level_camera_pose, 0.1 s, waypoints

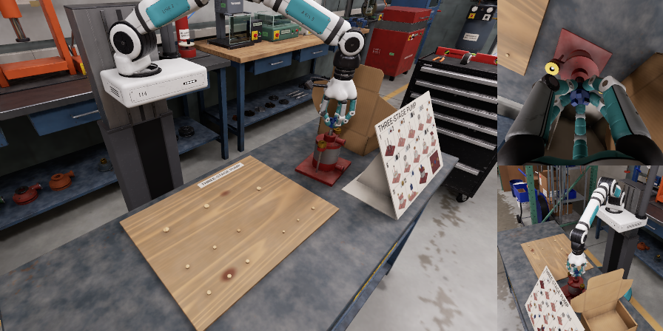R 296 409 831, 0 100 0, 93 0 37, 26, tips 0 -20 146, 19 -6 146, 12 17 146, -12 18 147, -20 -6 146. Base. Camera 609, 1 59 81, 100 -1 0
R574602458500600500593500537026t500500500i500500500m500500500r500500500l500500500 B500500500

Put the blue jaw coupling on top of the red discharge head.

R574604458500600500593500537012t500520489i471512479m483480484r519475480l529509480
